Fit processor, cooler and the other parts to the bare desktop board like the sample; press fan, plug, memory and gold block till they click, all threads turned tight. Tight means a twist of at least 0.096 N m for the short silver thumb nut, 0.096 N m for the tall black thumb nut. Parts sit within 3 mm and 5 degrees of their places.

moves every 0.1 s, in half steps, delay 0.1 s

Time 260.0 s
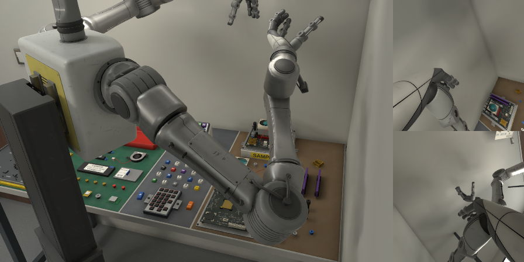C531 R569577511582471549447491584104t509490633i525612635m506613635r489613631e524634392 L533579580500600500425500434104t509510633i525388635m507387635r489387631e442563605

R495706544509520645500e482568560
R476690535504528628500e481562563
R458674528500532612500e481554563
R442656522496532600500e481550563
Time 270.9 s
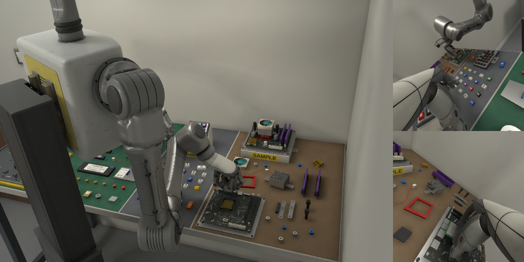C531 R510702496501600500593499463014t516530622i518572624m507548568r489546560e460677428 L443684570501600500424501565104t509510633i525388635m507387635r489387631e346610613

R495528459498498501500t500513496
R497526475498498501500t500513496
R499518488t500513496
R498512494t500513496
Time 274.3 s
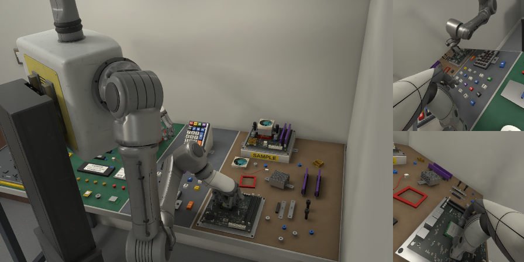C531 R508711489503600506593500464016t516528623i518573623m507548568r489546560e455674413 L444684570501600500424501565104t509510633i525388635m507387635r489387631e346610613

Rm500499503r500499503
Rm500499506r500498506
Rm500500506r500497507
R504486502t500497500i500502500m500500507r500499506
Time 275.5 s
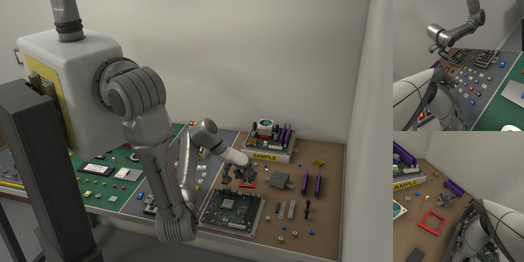C531 R523703512502600501596498473036t513515626i516587627m507547580r489543571e473676437 L444684570500600500424500565104t509510633i525388635m507387635r489387631e346610613

R535536551499492498500
R524530532
R509520513
R502512499
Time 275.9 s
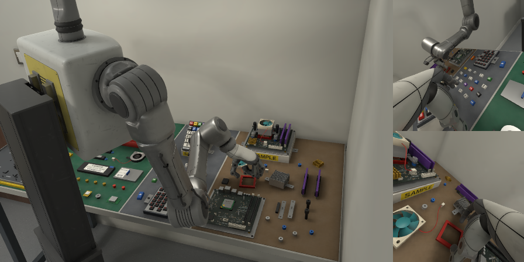C531 R530710524502600499598497479036t513515626i516587627m507547580r489543571e479675447 L444684570501600500424501565104t509510633i525388635m507387635r489387631e346610613

R499506496
R499502496
hold
hold
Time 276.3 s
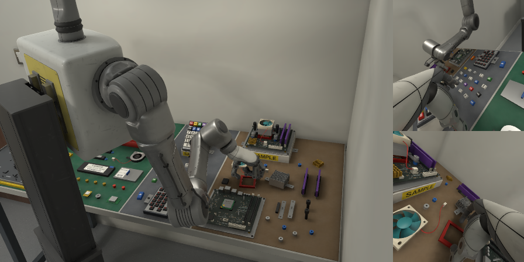C531 R530712524503600500598497479036t513515626i516587627m507547580r489543571e478675446 L444684570501600500424501565104t509510633i525388635m507387635r489387631e346610613

R500500497
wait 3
R498504497501498502500
R498510497
R498514497
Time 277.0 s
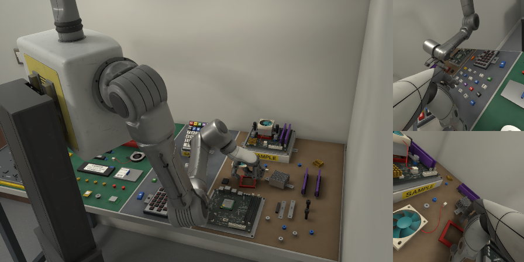C531 R530713524502600500598498479036t513515626i516587627m507547580r489543571e478675446 L444684570501600500424501565104t509510633i525388635m507387635r489387631e346610613

R500512497
R500508497
R500506497
hold
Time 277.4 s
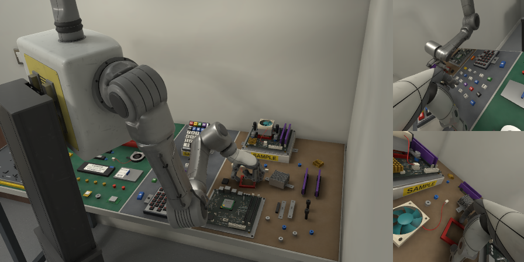C531 R530715524502600500598498479037t513515626i516587627m507547580r489543571e478675446 L444684570501600500424501565104t509510633i525388635m507387635r489387631e346610613

hold
Rt500501499i500498498
Rt500501500i500495496
Rt500501500i500495497
Rt500504500i500498500
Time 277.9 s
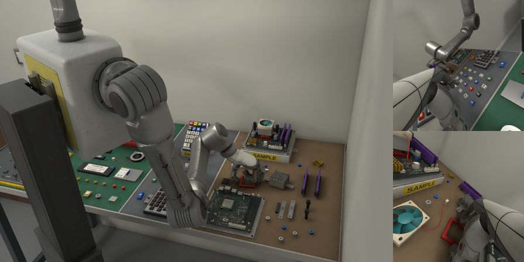C531 R530715524502600500598498479035t513514625i516584624m507547580r489543571e478675446 L444684570501600500424501565104t509510633i525388635m507387635r489387631e346610613

Rt501508500i501497501m500500498r500500498
R500498497t501508499i501496500m500500497r500500497
R500494497t500507499m500500497
R500490497t500505499m500500498r500501498
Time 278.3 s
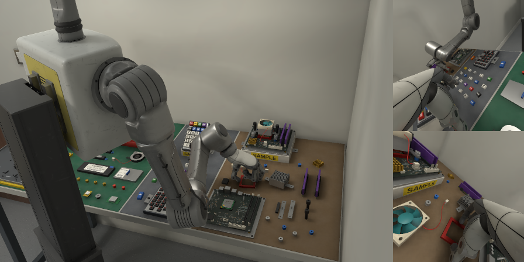C531 R530715524502600500598498479032t514517625i517582625m507547578r489544569e478675446 L443684570501600500424501565104t509510633i525388635m507387635r489387631e346610613

R500486497t500504499i500496499m500500498e510498503
R497478492t500504499i500495499e510498500
R492468486500502500500t500505499i501494499m500500498r500500499
R483460473t500507499i501493498r500500498
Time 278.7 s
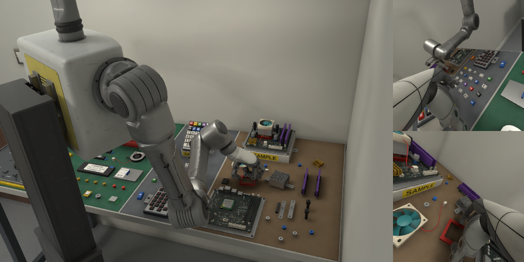C531 R530712524502600500598498479031t514518625i516582625m507547575r489544567e479675445 L444684570501600500424501565104t509510633i525388635m507387635r489387631e346610613

R476454460500504500500t500508499i501493498m500500498
R468454446498506501500t500509499i501492498r500500498
R464458437498508501500t500510498i501491497m500500498
R459472431500510500500t500511498i501490497r500501498e470506455
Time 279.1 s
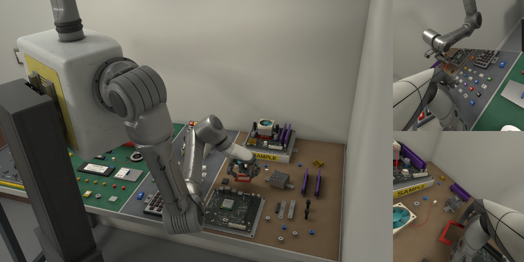C531 R524703515502600500597498476031t514518625i517582625m507547573r489544565e475676441 L444684570501600500424501565104t509510633i525388635m507387635r489387631e346610613

R457486427499510498500t500512498m500500498e467504448
R458500432497510500500t501513498i502489497e464502447
R462506438498508501500t501514497i502488496r500500499
R466510443500506500500t501515497i502487496m500501499
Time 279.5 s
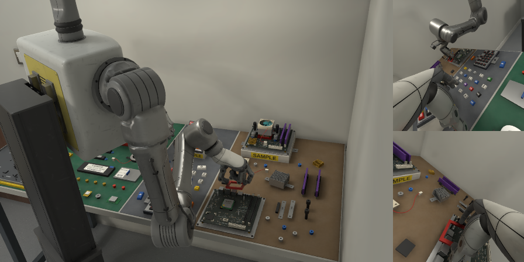C531 R516700502502600500595498470031t514518625i517582625m507547571r489545563e468677430 L444684570501600500424501565104t509510633i525388635m507387635r489387631e346610613

R470512448500506500500t501515497i501486496m500501498r500501498
R474514454500506500500t501516496i501485495
R479512464498506501500t501517496i502484495
R486510478t501517496m500500499r500500499
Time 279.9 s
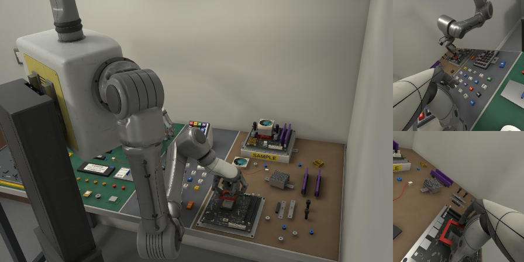C531 R510703492502600500594498466031t514518625i516582624m507548569r489546561e460676421 L444684570501600500424501565104t509510633i525388635m507387635r489387631e346610613

R496510491t501517496
R500508497t501517496m500500499
R500504497t501517496
Rt501517496e508500497
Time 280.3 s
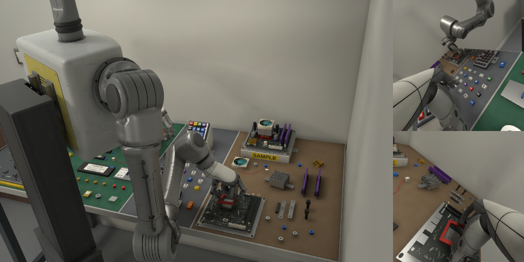C531 R509705490502600499594498465031t514518625i517582624m507548568r489546561e458676419 L444684570501600500424501565104t509510633i525388635m507387635r489387631e346610613

Rt501517496
R500500497t501517496
Rt501517496
Rt501517496
Rt501517496
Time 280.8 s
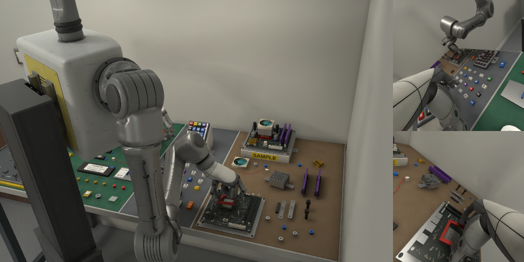C531 R509705490502600499594498465031t514518625i517582624m507548568r489546561e459675418 L444684570501600500424501565104t509510633i525388635m507387635r489387631e346610613

R500498497502500499500t501517496
R499500496513500498500t501517496
R499502491525500494500t501517496
R496502488534500492500t501517496
R496502488537500493500t501517496
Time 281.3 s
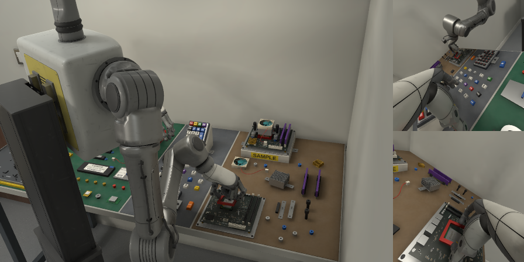C531 R509705490505599513594500465031t514518625i517582624m507548568r489546561e455674411 L444684570501600500424501565104t509510633i525388635m507387635r489387631e346610613

R497502490535500494500t501517496
R499502491530500493500t501517496e485478442
R498510494519500496500t501517496
R499516496t502517496
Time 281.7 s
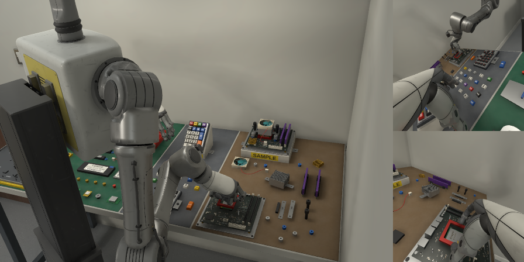C531 R509706490509594532594503465031t514518625i517582624m507548568r489546561e452670401 L444684570501600500424501565104t509510633i525388635m507387635r489387631e346610613

R500520497t502517496
R500518497t502517496
R499512498t502517496
R500506497t502517496
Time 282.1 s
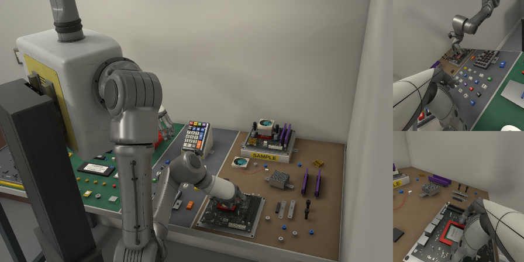C531 R509709490509594534594504465031t514518625i517582624m507548568r489546561e451669399 L444684570501600500424501565104t509510633i525388635m507387635r489387631e346610613

R500502497t502517496
Rt502517496
Rt502517496
Rt502517496
Rt502517496
Rt502517496
Rt501513498i501488497
Rt500504499i500496499
Rt500500501i500500501
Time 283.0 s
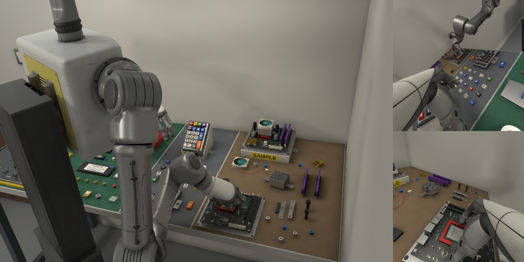C531 R509710490509594533594504465031t514518625i517581624m507548568r489546561e451669399 L444684570501600500424501565104t509510633i525388635m507387635r489387631e346610613

Rt500499501i500501501
Ri500502502
Rt499498502i500502502
Rt499496503i500503503
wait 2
Ri500501501m500499502r500499502
R499496498t501502497i499500498m500499512r500497511
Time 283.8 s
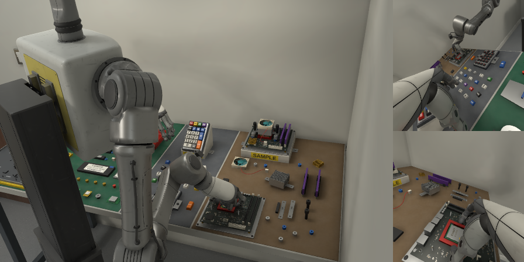C531 R509710490509594534594504465038t513513628i517586629m507548568r489546561e451669399 L444684570501600500424501565104t509510633i525388635m507387635r489387631e346610613

R500478497t502507494i499497495
R505458494500498500500t502510494i500493495
R537460476494494499500t502509497i501491498e538496485
R571474455490488500500i501490499e570484464
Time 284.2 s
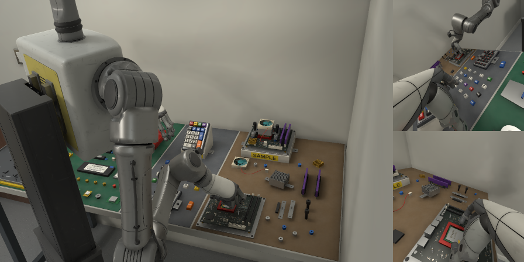C531 R510705489508594533594504466026t515522623i517580624m507547580r489543571e454669398 L444684570501600500424501565104t509510633i525388635m507387635r489387631e346610613

R598488441487484499500t501503500i501495500e587472446
R608494434487480499500t501503500i501495500e588462441
R609496433487480499500t501504500i501496500e587454439
R607498432486482498500t501504500i500496500e582448443 L498498497
